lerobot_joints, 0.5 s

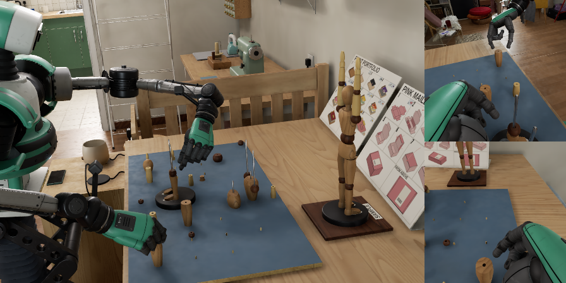R joints 71 119 -95 140 -123 15 -108, 354 -319 94, 19 54 -82, 94 -34 0, 27, tips 15 18 124, 15 76 125, 6 43 74, -10 40 66, -21 39 59. L joints 89 20 -87 63 131 -82 -41, 466 -13 139, -54 0 -84, 1 100 0, 18, tips 15 -24 124, 15 -70 126, 6 -44 74, -10 -40 66, -21 -39 59. Torso joints 254. Base. Camera 385 -1271 679, 13 92 -36, 98 -16 -7
{"right_j1.pos": 71.1, "right_j2.pos": 118.9, "right_j3.pos": -94.9, "right_j4.pos": 140.0, "right_j5.pos": -122.6, "right_j6.pos": 15.2, "right_j7.pos": -108.2, "right_grip.pos": 28, "right_thumb_x.pos": 14.8, "right_thumb_y.pos": 17.8, "right_thumb_z.pos": 124.1, "right_index_x.pos": 15.0, "right_index_y.pos": 75.8, "right_index_z.pos": 125.3, "right_middle_x.pos": 6.1, "right_middle_y.pos": 43.3, "right_middle_z.pos": 74.5, "right_ring_x.pos": -9.5, "right_ring_y.pos": 39.9, "right_ring_z.pos": 65.8, "right_little_x.pos": -21.5, "right_little_y.pos": 39.4, "right_little_z.pos": 59.3, "left_j1.pos": 88.9, "left_j2.pos": 20.1, "left_j3.pos": -87.2, "left_j4.pos": 63.3, "left_j5.pos": 131.3, "left_j6.pos": -82.3, "left_j7.pos": -40.9, "left_grip.pos": 19, "left_thumb_x.pos": 15.0, "left_thumb_y.pos": -24.1, "left_thumb_z.pos": 124.3, "left_index_x.pos": 15.5, "left_index_y.pos": -70.2, "left_index_z.pos": 125.6, "left_middle_x.pos": 6.2, "left_middle_y.pos": -43.8, "left_middle_z.pos": 74.1, "left_ring_x.pos": -9.9, "left_ring_y.pos": -39.9, "left_ring_z.pos": 65.8, "left_little_x.pos": -21.1, "left_little_y.pos": -39.1, "left_little_z.pos": 59.3, "t1.pos": 253.7, "forward.pos": 0.0, "left.pos": 0.0, "turn_left.pos": 0.0}

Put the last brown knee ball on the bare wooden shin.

{"right_j1.pos": 71.3, "right_j2.pos": 118.8, "right_j3.pos": -95.3, "right_j4.pos": 139.9, "right_j5.pos": -123.0, "right_j6.pos": 15.2, "right_j7.pos": -107.9, "right_grip.pos": 28, "right_thumb_x.pos": 14.9, "right_thumb_y.pos": 17.6, "right_thumb_z.pos": 124.1, "right_index_x.pos": 14.9, "right_index_y.pos": 75.7, "right_index_z.pos": 125.2, "right_middle_x.pos": 6.1, "right_middle_y.pos": 43.3, "right_middle_z.pos": 74.6, "right_ring_x.pos": -9.6, "right_ring_y.pos": 39.9, "right_ring_z.pos": 65.8, "right_little_x.pos": -21.4, "right_little_y.pos": 39.4, "right_little_z.pos": 59.3, "left_j1.pos": 88.0, "left_j2.pos": 35.0, "left_j3.pos": -88.1, "left_j4.pos": 74.9, "left_j5.pos": 130.0, "left_j6.pos": -67.5, "left_j7.pos": -28.9, "left_grip.pos": 24, "left_thumb_x.pos": 15.1, "left_thumb_y.pos": -20.4, "left_thumb_z.pos": 124.3, "left_index_x.pos": 15.4, "left_index_y.pos": -72.9, "left_index_z.pos": 125.6, "left_middle_x.pos": 6.1, "left_middle_y.pos": -43.9, "left_middle_z.pos": 74.3, "left_ring_x.pos": -10.0, "left_ring_y.pos": -39.9, "left_ring_z.pos": 65.9, "left_little_x.pos": -20.8, "left_little_y.pos": -39.1, "left_little_z.pos": 59.2, "t1.pos": 254.6, "forward.pos": 0.0, "left.pos": -0.2, "turn_left.pos": 0.0}
